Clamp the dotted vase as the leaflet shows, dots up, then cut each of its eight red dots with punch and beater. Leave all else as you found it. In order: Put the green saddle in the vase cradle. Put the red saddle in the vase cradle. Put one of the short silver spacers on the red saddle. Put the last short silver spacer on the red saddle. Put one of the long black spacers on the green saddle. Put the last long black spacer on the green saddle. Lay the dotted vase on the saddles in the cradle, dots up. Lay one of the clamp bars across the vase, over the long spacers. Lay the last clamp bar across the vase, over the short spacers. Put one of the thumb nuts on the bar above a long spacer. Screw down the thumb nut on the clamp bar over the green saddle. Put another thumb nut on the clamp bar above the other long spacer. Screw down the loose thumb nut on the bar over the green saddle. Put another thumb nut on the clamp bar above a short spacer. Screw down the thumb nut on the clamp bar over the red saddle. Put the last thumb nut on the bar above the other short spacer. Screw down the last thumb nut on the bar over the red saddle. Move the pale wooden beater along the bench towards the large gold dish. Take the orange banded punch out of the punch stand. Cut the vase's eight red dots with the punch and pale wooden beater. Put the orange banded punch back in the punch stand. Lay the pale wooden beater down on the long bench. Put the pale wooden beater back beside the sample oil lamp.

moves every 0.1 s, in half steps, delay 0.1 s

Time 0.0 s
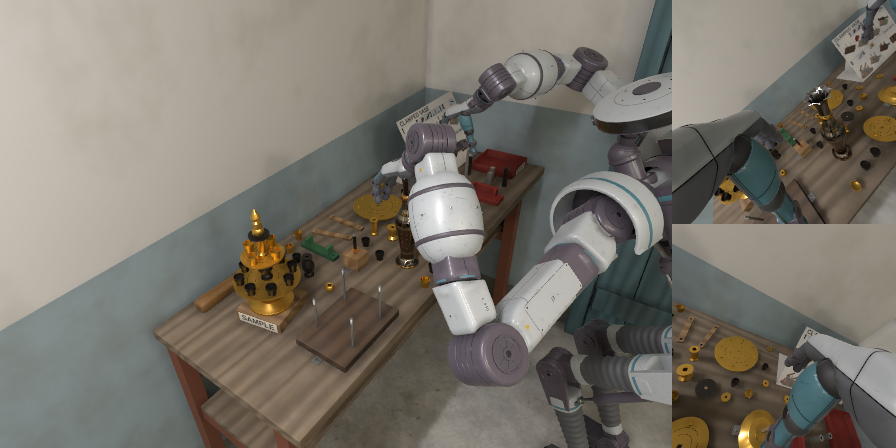C534 R588675613501600500443500582119t521486652i530630654m506630655e699633656 L530666510499600500557501418119t521514652i530370654m506370654e560687404

hold
R500496500e496508502 L500496500
R500486500e488522506 L500486500e492500510
R500474498e484524506 L502474500e488494516
R500462500e484514504 L500462500e488482514
R502454500e486504500 L500454500500500500500e490470512
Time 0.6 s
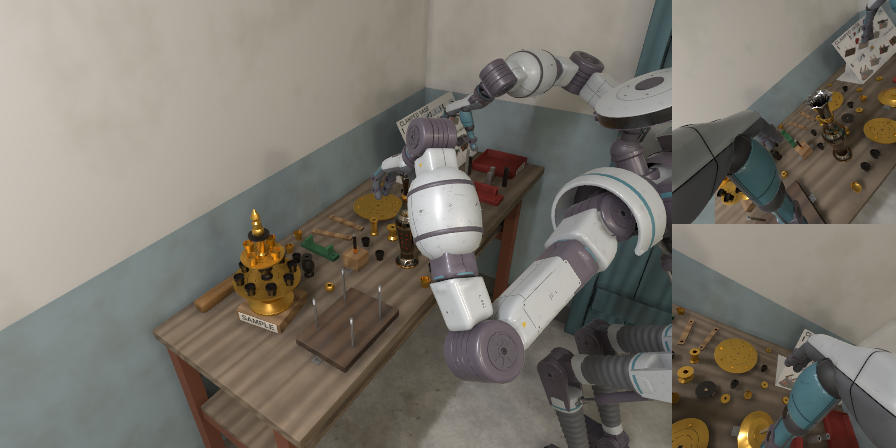C534 R588670613501600500443500582119t521486652i530630654m506630655e697636657 L530662510499600501557501418119t521514652i530370654m506370654e558686406

R502442500502500500500e486494498 L502442500e486462514
R500440498e484490496 L502440500e486458514
R500446500e486486494 L500444500e490458512
R500454500e492482496 L498452500e494460508
R500454502e492480494 L500454500e494460506
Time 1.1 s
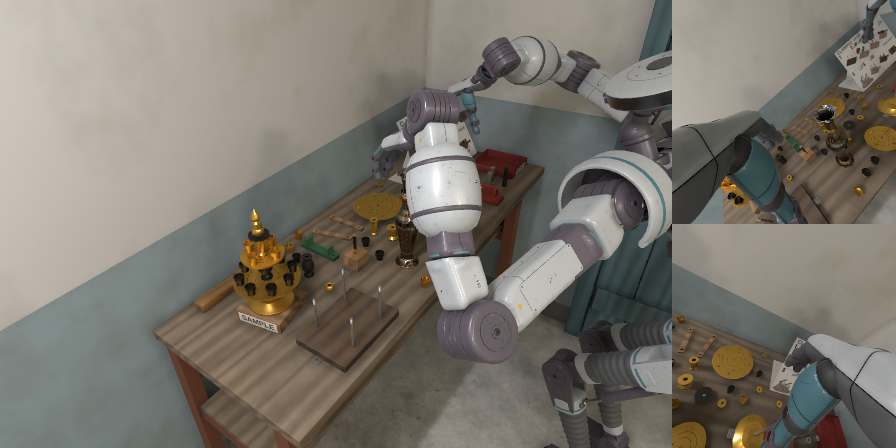C534 R588655613501600501442500582119t521486652i530630654m506630655e693635656 L530647510499600501557501418119t521514652i530370654m506370654e555676410

R500458500e492482494 L500458500e496464504
R500460500e494480494 L500460500e498466504
R500456500e494478494 L500456500e498462504
R500452500e492478492 L500452500e496458506
R500452498e492480492 L500452502e496458506
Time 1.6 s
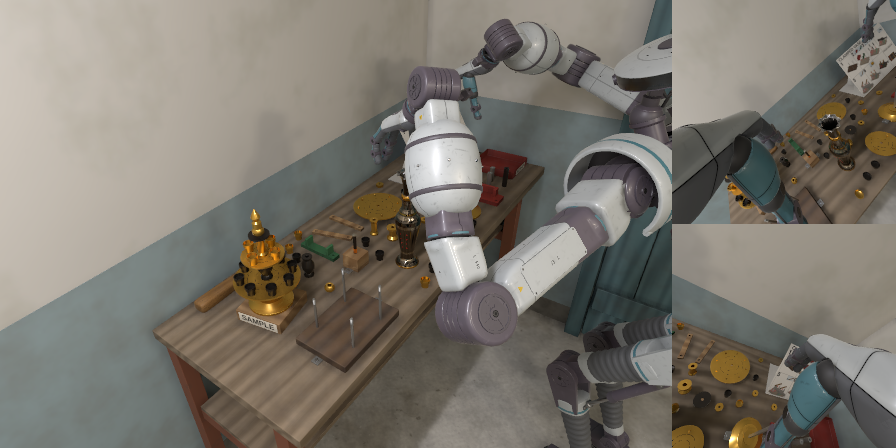C534 R588643613501600501442500582119t521486652i530630654m506630655e692629655 L530635510499600501557501418119t521514652i530370654m506370654e554666411

R500456500e492482492 L500454502e496460504
R500464502e492488492 L500462500e498466504
R498472502e492496492 L500470500e500474504
R498480502e492502490 L498478502e502480504
R498496500e492514492 Le500492504
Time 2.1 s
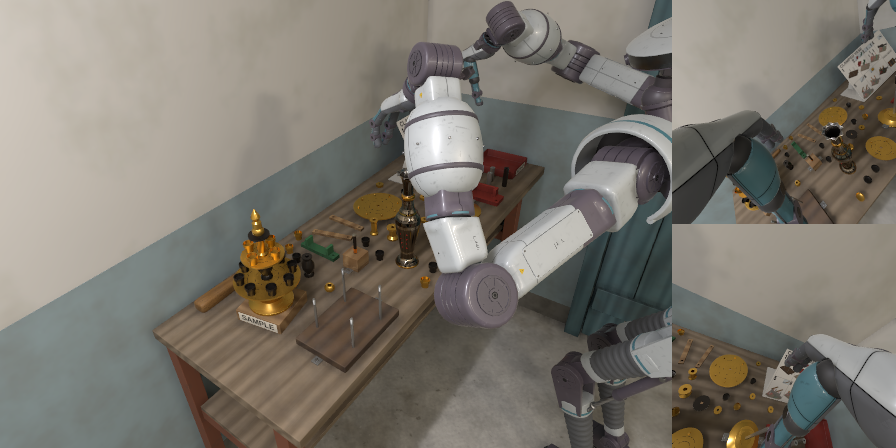C534 R588633613500600501442500582119t521486652i530630654m506630655e689626653 L530625510499600501558501418119t521514652i530370654m506370654e553656413

Re492516496 L500500502
hold
R500494500500500500500
hold
L500498500t500499500i500501500m500501500
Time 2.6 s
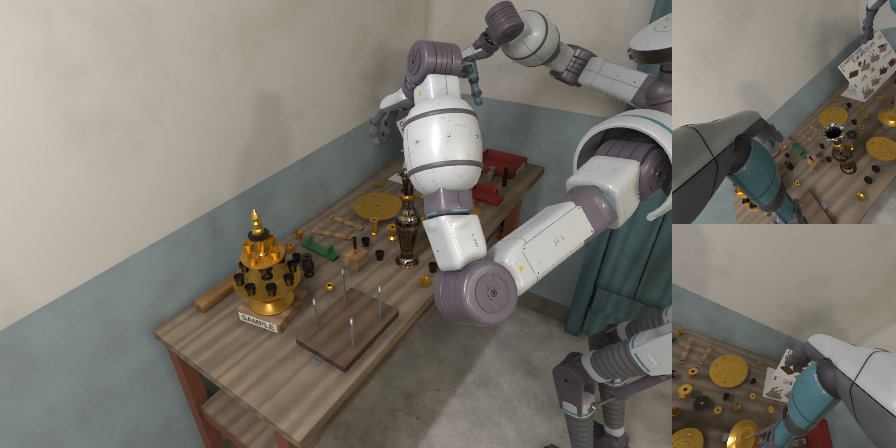C534 R588633613501600500442500582119t521486652i530630654m506630655e688628652 L530624510499600501558501418119t521514652i530370654m506370654e553655413

L492506508500494500500t500496501i500504501m500504500
L482518518500484500500t500493501i500507501m500508500
L471536531498474500500t500491501i500509501m500510500
L461552541498468500500t500489500i500510500m500511500
L453564549500464500500t500489500i500510500m500511500
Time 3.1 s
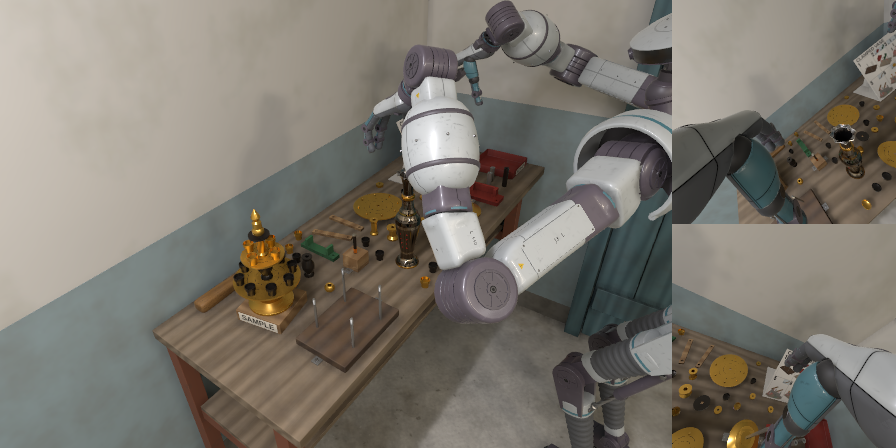C534 R588633613501600501442500582119t521486652i530630654m506630655e688628652 L526630515500600500568500427105t522505653i530380655m506379654e553654413

L451570551500460502500t500489500i500510500m500511500
L449572551500460502500t500489500i500511500m500511500
L449574551500460502500t500489500i500511500m500511500
L449576553502460502500t500489500i500510500m500511500
L447576553502460504500t500489500i500510500m500511500
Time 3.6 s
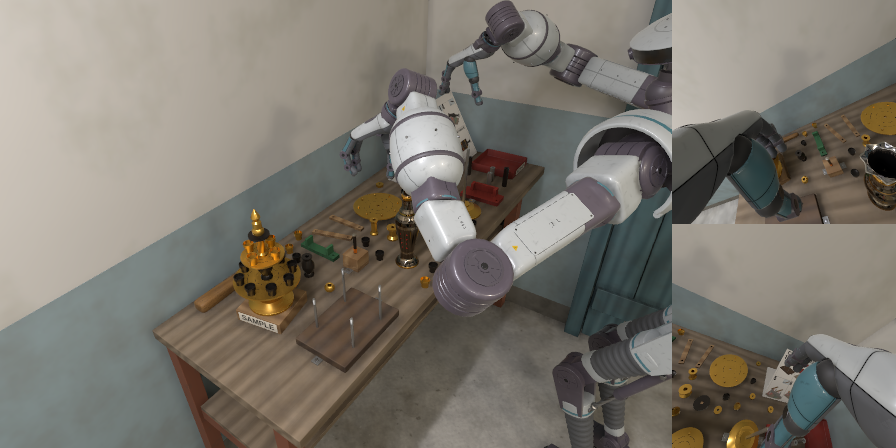C534 R588633613501600501442500582119t521486652i530630654m506630655e688628652 L514646527500600499588499452075t522490653i530395655m506394654e551647414

L447578553500460504500t500490500i500511500m500512500
L447578553500460502500t500491500i500505500m500505500
R500500502 L447578553500460502500t500498500i500505500m500505500
L445578553502460502500t500498500m500502500
L445578553502460502500t500501500m500501500e470408587
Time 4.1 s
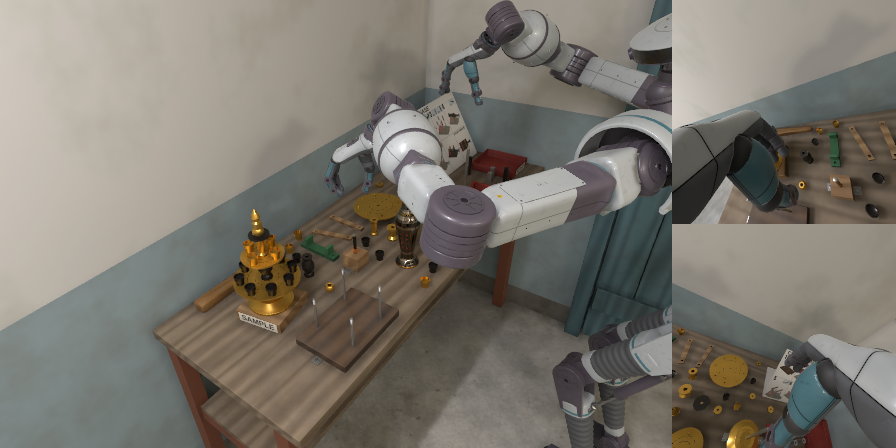C534 R588633613501600501442500582119t521486652i530630654m506630655e688628652 L499669542500600499600499490049t522477653i530407655m506408654e545625423

L447578553500460502500t500495499i500505499m500502499e468422605
L447580553500460504500t500499500i500501500m500501500e471432615
L447580555500460504500t500498500i500502500e473448625
L447580555502462502500i500498500m500499500
L447580555500462502500m500499500
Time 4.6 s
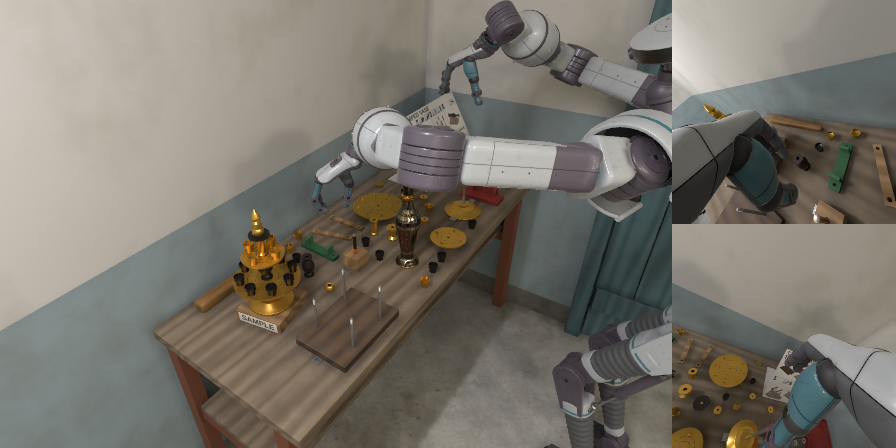C534 R588633613501600501442500582119t521486652i530630654m506630655e688628652 L485691556500600499597500526044t522475653i530411655m506410654e537604452

L447580553500460502500
L449580553500460502500
L451580553502460502500
L453580553502460502500
L455578547500462502500
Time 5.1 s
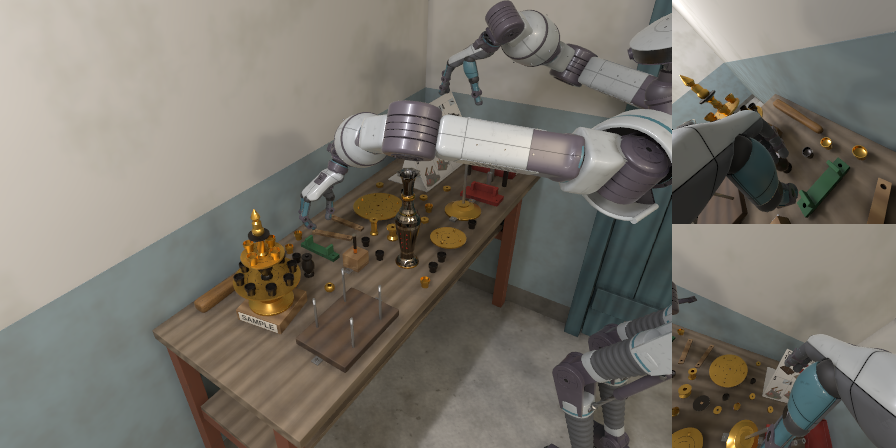C534 R588633613501600501442500582119t521486652i530630654m506630655e688628652 L471712571501600500581499559045t522474653i530409654m506409654e533606487

L461572543500466502500
L473558531500476502500
L488544516500486502500
L496524506502494502500
L500508500502498502500
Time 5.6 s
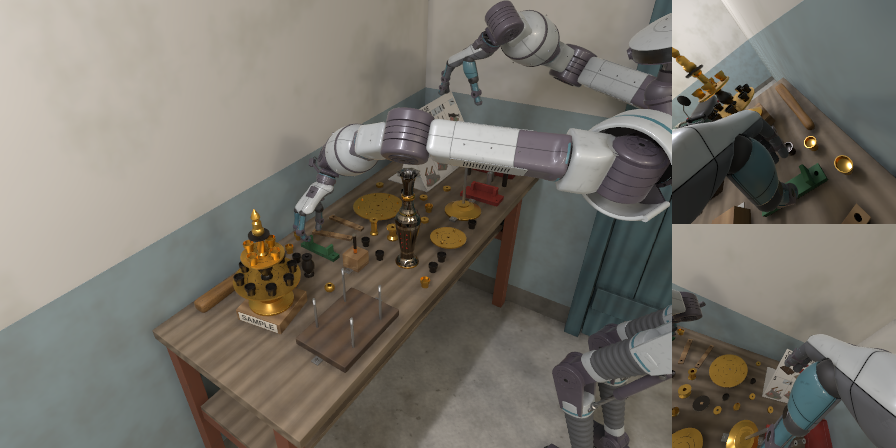C534 R588633614501600501442500582119t521486652i530630654m506630655e688628652 L464728579501600499565500576045t522474653i530409654m506409654e534620511

hold
hold
L500520506
L500540508
L500552506
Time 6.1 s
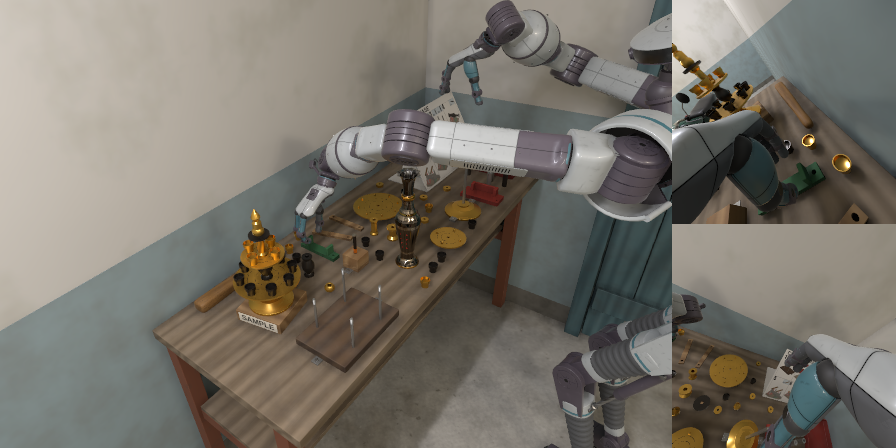C534 R588633613501600501442500582119t521486652i530630654m506630655e688628652 L464731580500600500565500576045t522474653i530409654m506409654e534621513

L500550504500502502500
L500542500
L502532498
L500518500500500500500
hold
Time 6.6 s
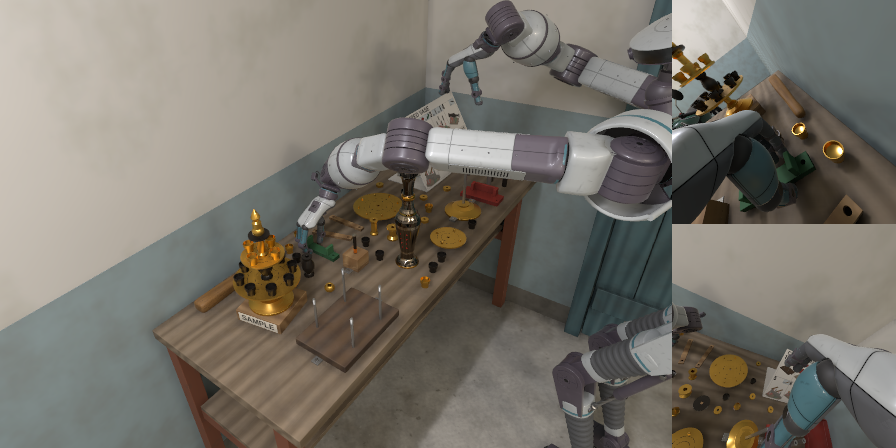C534 R588633613501600501442500582119t521486652i530630654m506630655e688628652 L464742580500600500565500576045t522474653i530409654m506409654e535628517

hold
Lt500499500i500501500m500501500
Lt500495500i500504500m500504500
hold
Li500504500m500504500
Lt499496500i500504500m500504500
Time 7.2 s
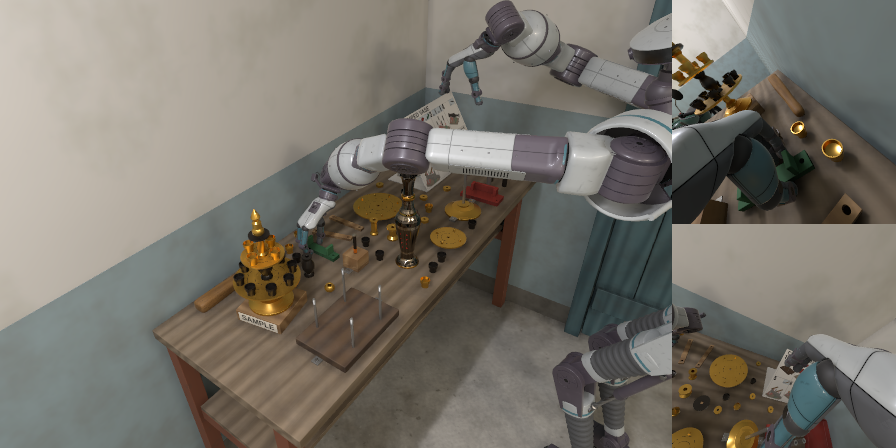C534 R588633613501600501442500582119t521486652i530630654m506630655e688628652 L464743580500600500566500576038t522471653i530412654m506412654e535629517

Li500504500m500504500
Lt500497500i500504500m500504500
Lt500496500i500504500m500504500
Lt500501500i500499500m500504500
Lt500497499i500502499m500501499
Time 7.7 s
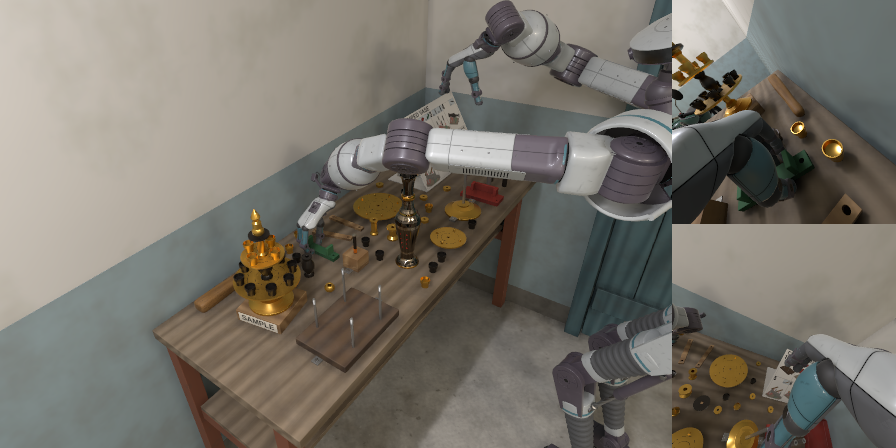C534 R588633613501600501442500582119t521486652i530630654m506630655e688628652 L464743580500600500566500576029t521467653i530417655m506417654e535629517

Lt501488497i500507498m500502499
Lt502480495i500512497m500504498
Lt502479494i500512497m500506498
Li500513497m500507498
hold
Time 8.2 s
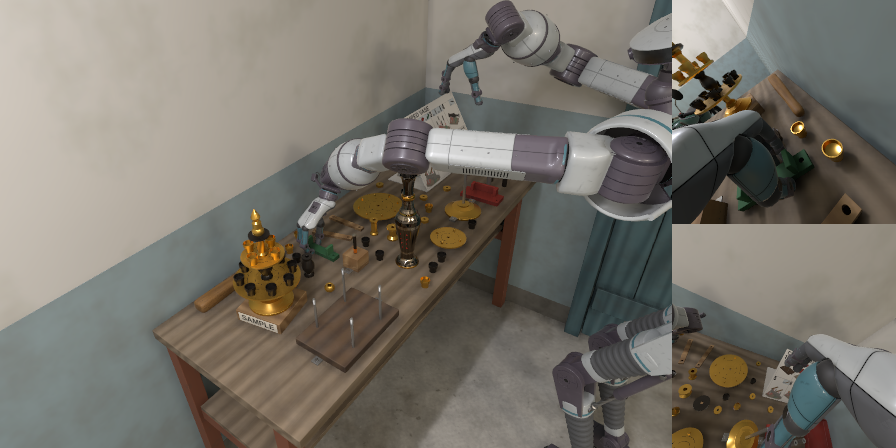C534 R588633613501600501442500582119t521486652i530630654m506630655e688628652 L464743580500600500566500576026t522465653i530418654m506418654e535629517

hold
L500478500
L500456500
L500432500
L502418498
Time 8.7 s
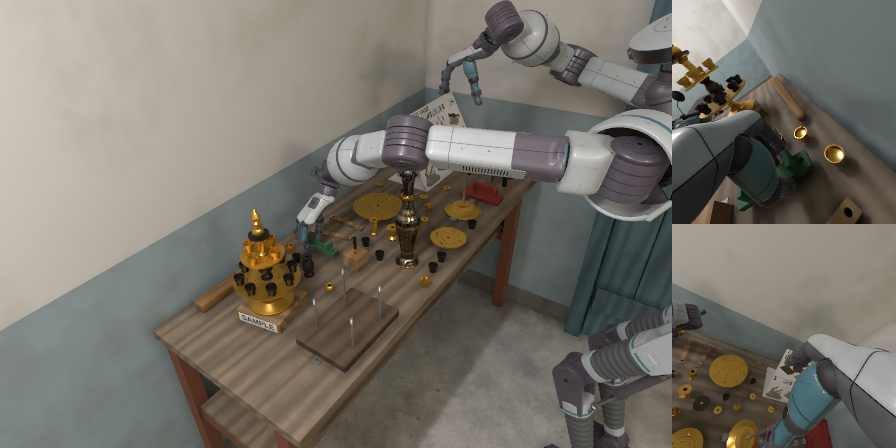C534 R588633614501600500442500582119t521486652i530630654m506630655e688628652 L464737580500600500566500575026t522465653i530418654m506418654e535626516

L500404500e497452472
L502398500e497454472
L502396502
L500394500
L500396502
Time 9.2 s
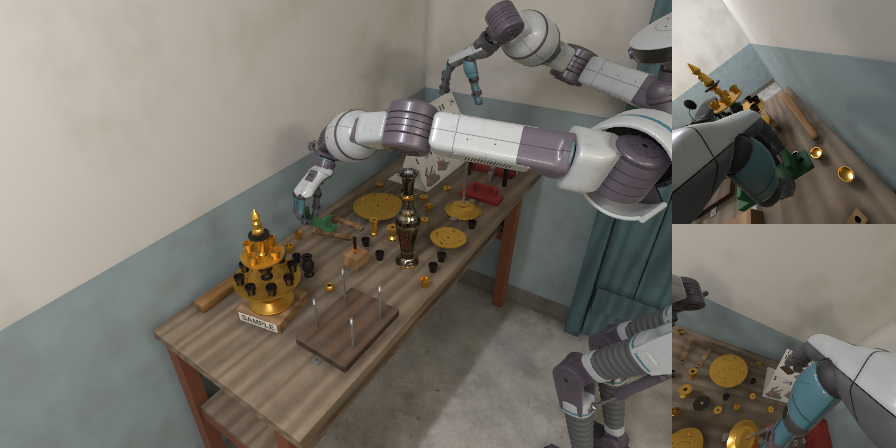C534 R588633613501600500442500582119t521486652i530630654m506630655e688628652 L464711580499600500566500575026t522465653i530418654m506418654e534613508

L500394500
L500394500
L500394500
L500396500
L500396502
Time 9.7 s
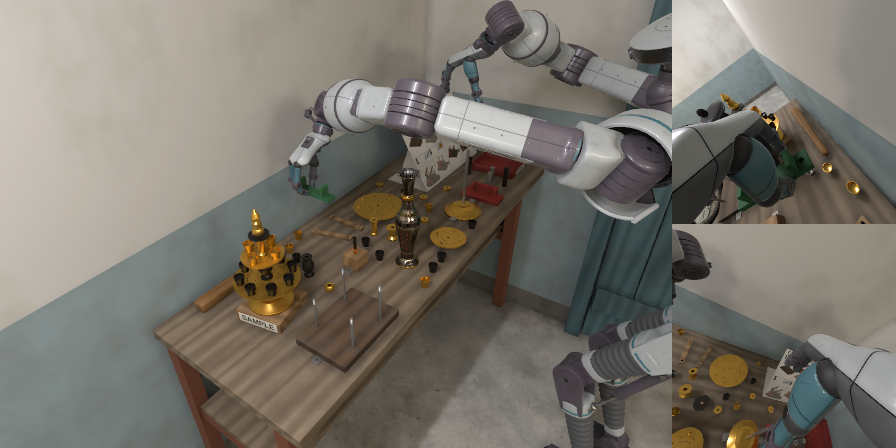C534 R588633613501600500442500582119t521486652i530630654m506630655e688628652 L464683580499600500566500576026t522465653i530418654m506418654e536600503

L500396502
L500394502
L500394500
L500396500
L500404500
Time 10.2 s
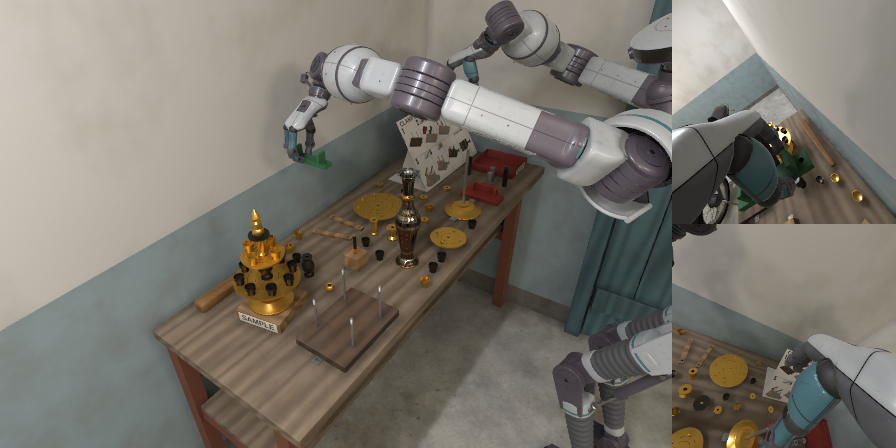C534 R588633613501600500442500582119t521486652i530630654m506630655e688628652 L464655580499600500566500576026t522465653i530418654m506418654e540589502

L500416500
L500436500e508484506
L500456500
L498480500
hold
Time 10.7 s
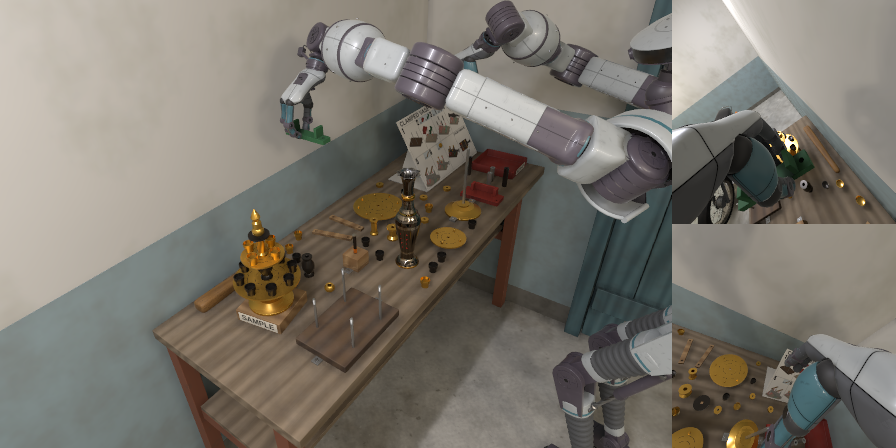C534 R588633613501600500442500582119t521486652i530630654m506630655e688628652 L464638580499600500565501576026t522465653i530418654m506418654e543582502

L500500500
hold
hold
Lt501482495i499514496
hold
B499503500
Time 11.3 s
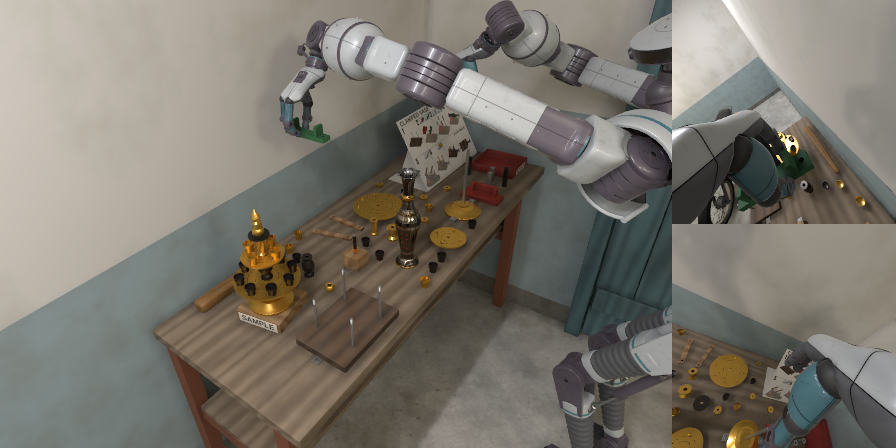C534 R588633613501600501442500582119t521486652i530630654m506630655e688628652 L464636580499600500565501576026t522465653i530418654m506418654e543582503

B498506500
B497509501
B497511501
B496514501
B495517501
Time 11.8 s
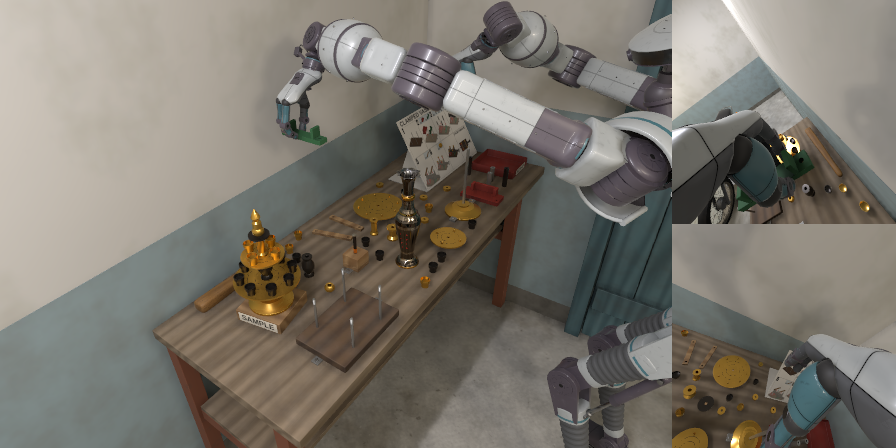C534 R585633610501600500442500582119t521486652i530630654m506630655e686628649 L461636576499600500565501576026t521465653i529418654m506418654e541582500

L500500500500500498500 B494519502
B493522502
B492524502
B492527501
B491529502
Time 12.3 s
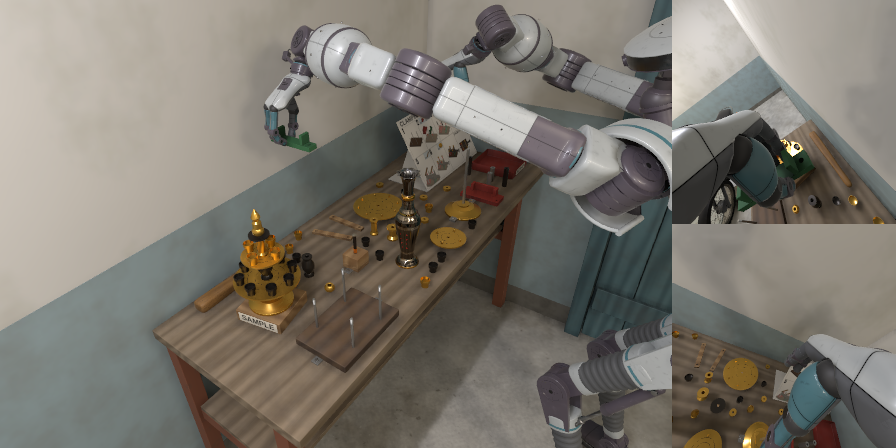C534 R577633600501600500442500581119t521486652i530630654m506630655e678628640 L454636565500600500565500576026t521465653i529418654m506418654e534582490

B491531502
B490532503
B490534503
B489536503
B488537502
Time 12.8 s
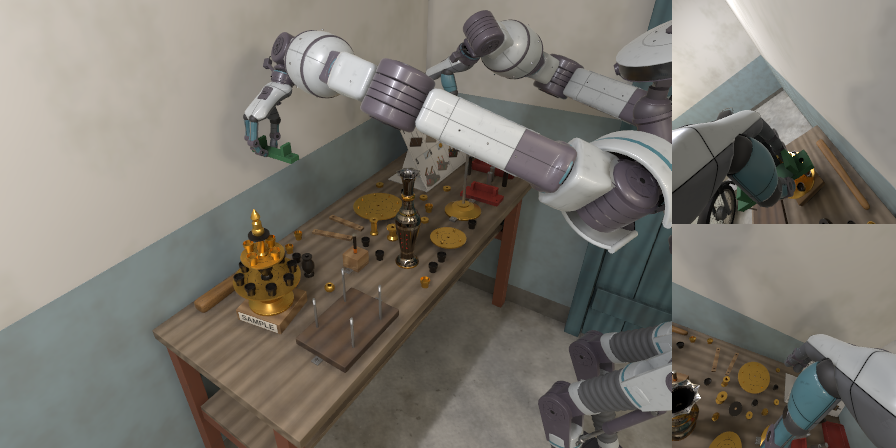C534 R565633585501600500441500581119t521486652i530630654m506630655e666628626 L442636549500600500564500577026t521465653i529418654m506418654e524582475

B488538502
B488539503
L500500500 B488540503
B488541503
B487541503
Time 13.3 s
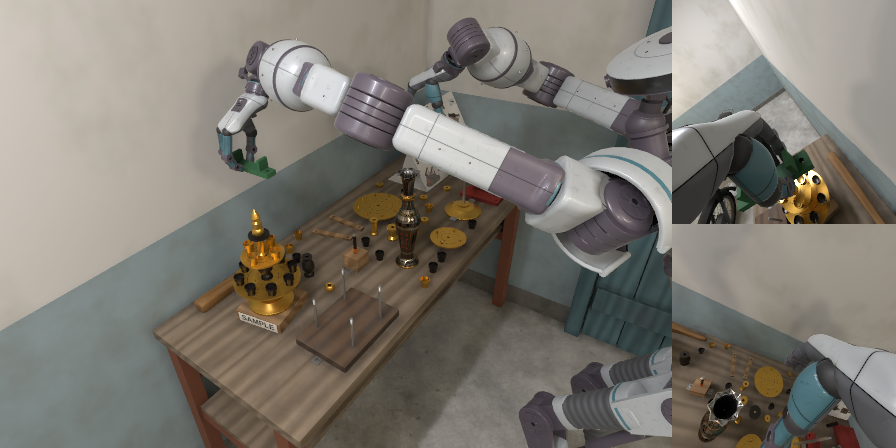C534 R551633566501600501440500580119t521486652i530630654m506630655e652628609 L429636529500600500563500577026t521465653i529418654m506418654e511582456

B487541503
B487540503
B488540503
B488540503
B488539503
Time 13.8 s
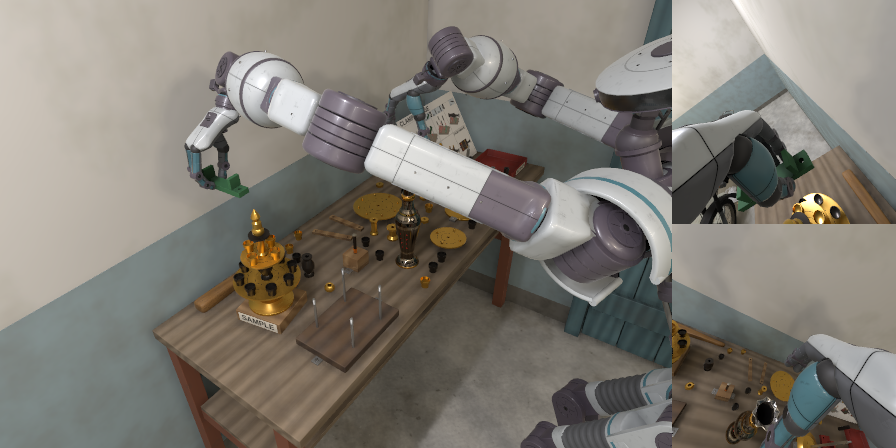C534 R537633546501600501439500579119t521486652i530630654m506630655e637628590 L414636508500600500562500578026t521465653i529418654m506418654e498582436

B488538503
B489537503
B489536502
B489534502
B490533502
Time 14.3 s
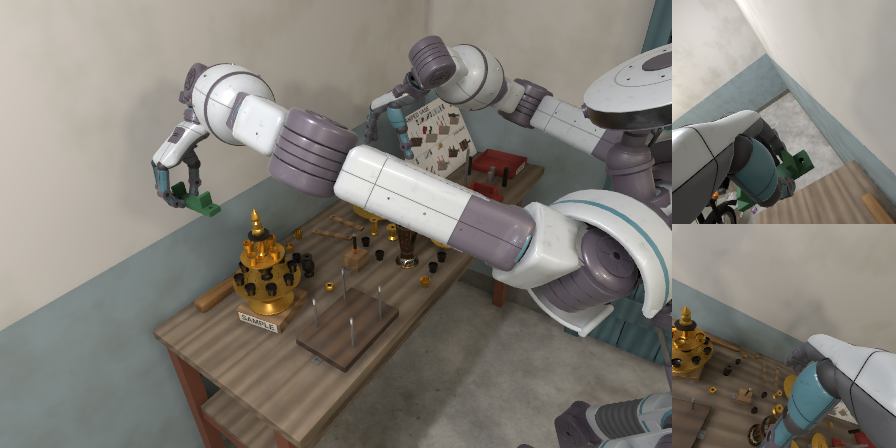C534 R524633528501600501439500579119t521486652i530630654m506630655e623628573 L401637489500600500562500579026t521465653i529418654m506418654e485582417

B491531503
B491529502
B492526502
B493524502
B493522502
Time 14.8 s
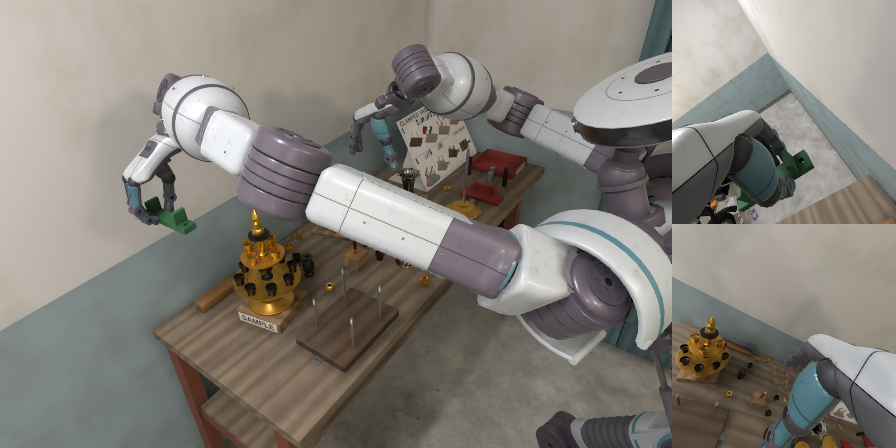C534 R513633514501600501438500578119t521486652i530630654m506630655e612628559 L391637474500600500561500579026t521465653i529418654m506418654e476582402

B494519501
B495516501
B496514501
B496511501
B497508500
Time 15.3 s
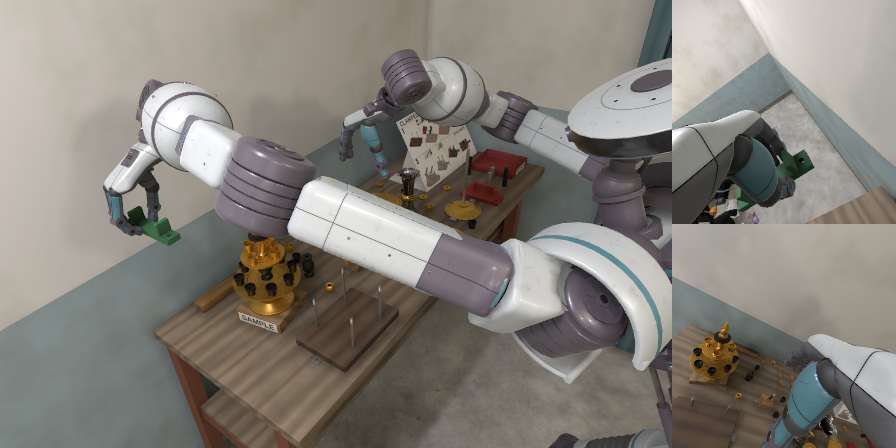C534 R507633505501600501438500578119t521486652i530630654m506630655e606628551 L386637465500600500561500579026t521465653i529418654m506418654e470582393

B498505500
hold
hold
hold
L504498502500510500500
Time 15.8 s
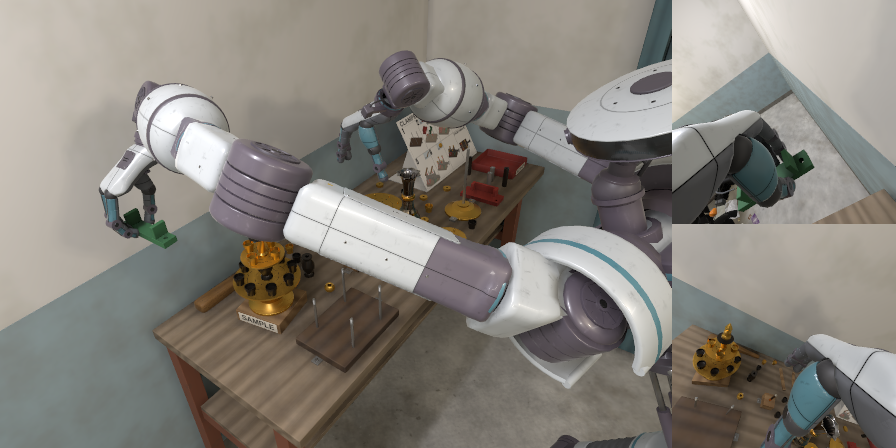C534 R507633504501600501438500578119t521486652i530630654m506630655e604628548 L385637463500600500561500579026t521465653i529418654m506418654e469582391

L508498502500520500500
L518502504500528500500
L528508509500534500500
L536512513502538500500
L540516515500540498500
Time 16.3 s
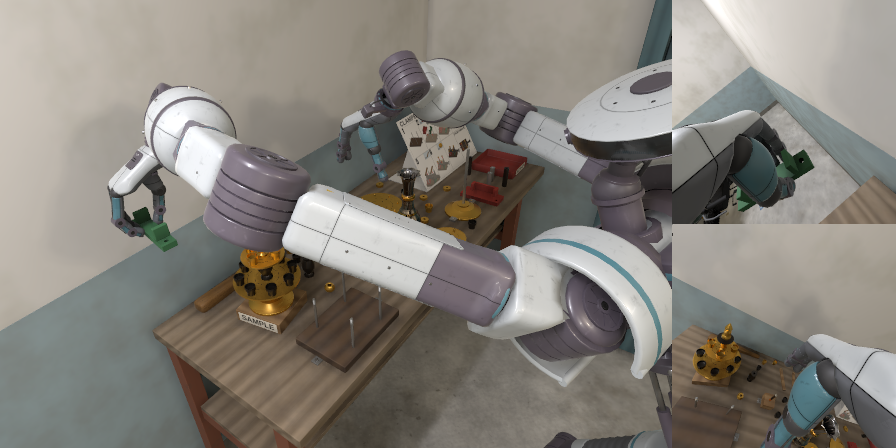C534 R507633504501600501438500578119t521486652i530630654m506630655e604628548 L390638465500600499577501564026t521465653i529418654m506418654e469581383

L544518515500540498500
L546520515502540498500
L548520515502540498500
L548522513500540498500
L552524515500540498500
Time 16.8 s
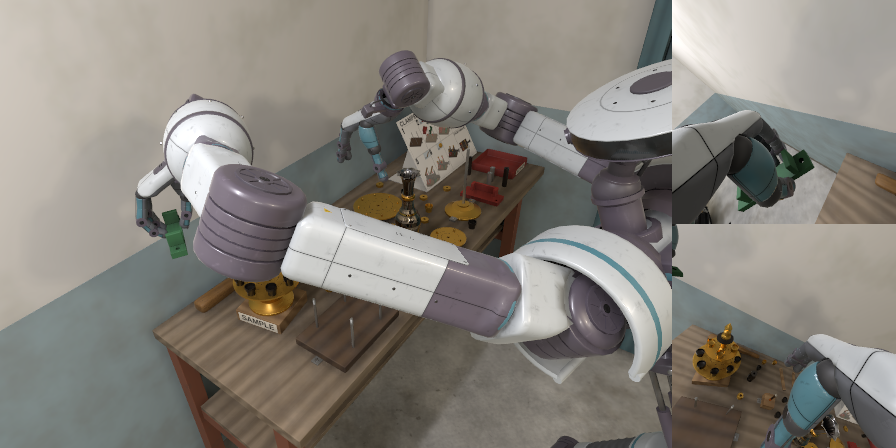C534 R507633504501600500438500578119t521486652i530630654m506630655e604628548 L402643469500600499595500531026t521465653i529418654m506418654e468581370

L552526515502538498500
L554526515502538498500t501482495m501508497
L554524515502540498500
L556526515502540498500e495524462
L556528515502538498500e493530464
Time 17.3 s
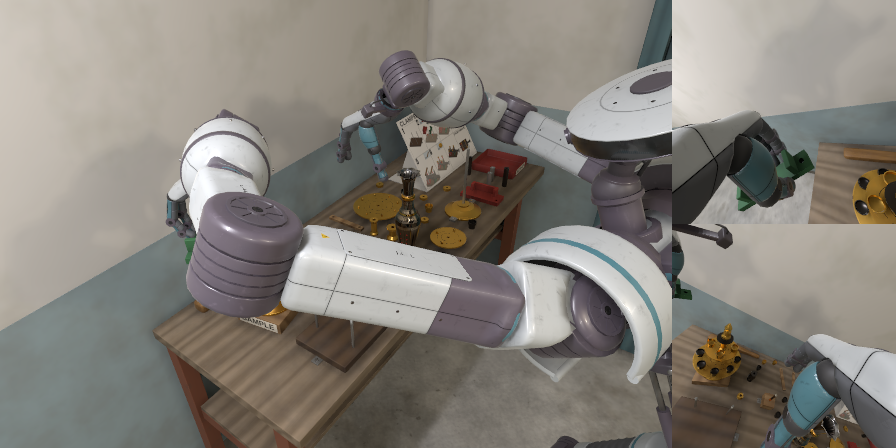C534 R507633504501600500438500578119t521486652i530630654m506630655e604628548 L416649473500600499600500495026t521465653i529419654m506418654e468585359

L556530513500538498500
L558530515500540498500
L558528515502540498500
L558530515502540498500
L560530513502540498500
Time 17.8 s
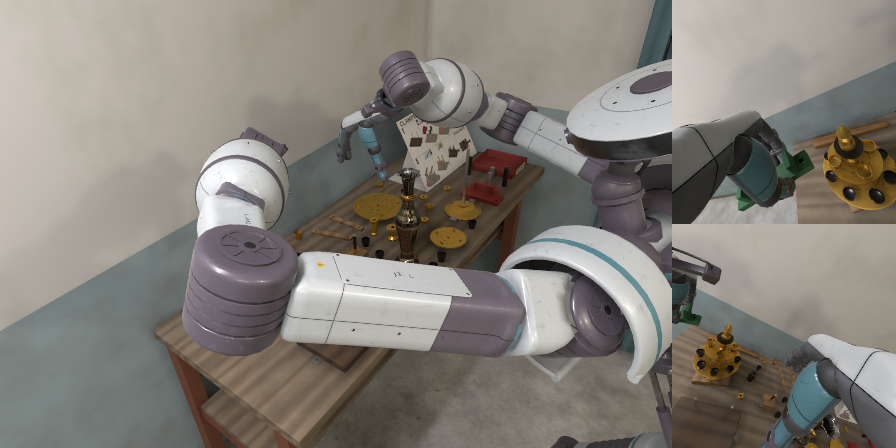C534 R507633504501600500438500578119t521486652i530630654m506630655e604628548 L432657477500600499592500460026t521465653i529419654m506418654e467591351

L560530513500538498500
L560530513500538498500
L560532515502540498500
L560532513502540498500
L560530513502540498500e496522490
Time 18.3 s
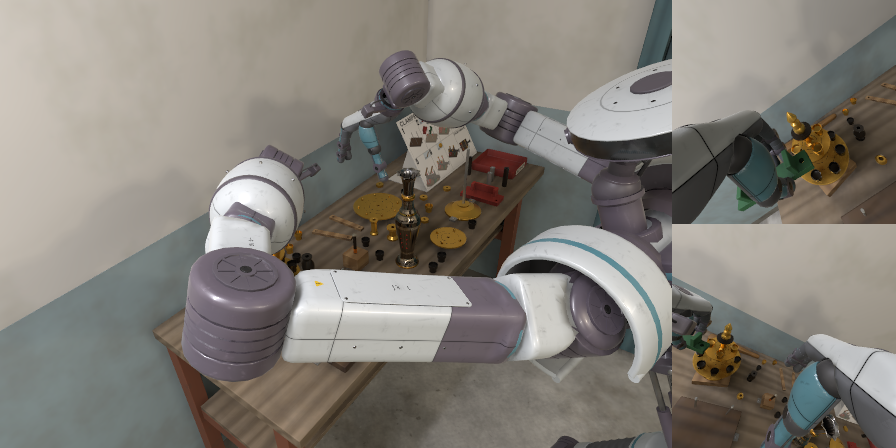C534 R507633504501600501438500578119t521486652i530630654m506630655e604628548 L449665480500600499571500429026t521465653i529419654m506418654e466596346

L560530513500538498500e494522494
L560534513500538498500
L560532515502540498500
L560532515502540498500
L560530513500540498500
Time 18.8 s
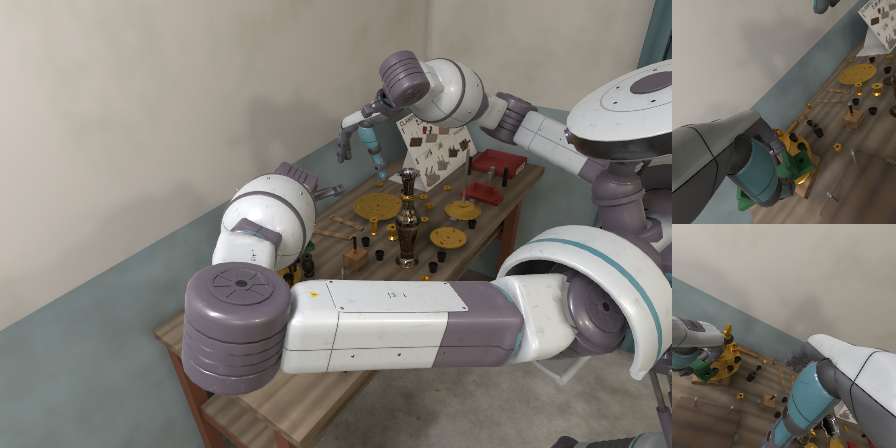C534 R507633504501600501438500578119t521486652i530630654m506630655e604628548 L463673483500600499544500410026t521465653i529419654m506418654e465600345

L560532513500540498500
L558532515500538498500
L558530515502538498500
L558530515502540498500
L558532513500540498500e491512526
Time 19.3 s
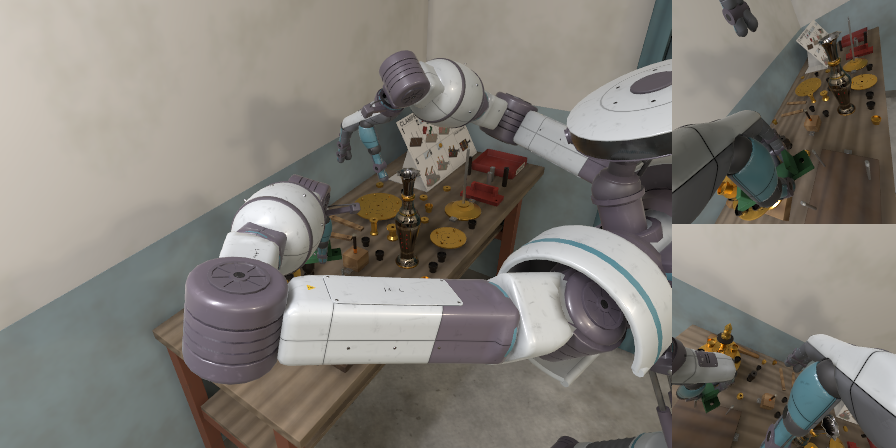C534 R507633504501600501438500578119t521486652i530630654m506630655e604628548 L481681487500600500506500400026t521465653i529419654m506418654e463601350

L558532513500540498500e491512534
L556532513500540498500e491512536
L554528515500540500500e491510540
L554530515500538500500e489516540
L552530515500538498500
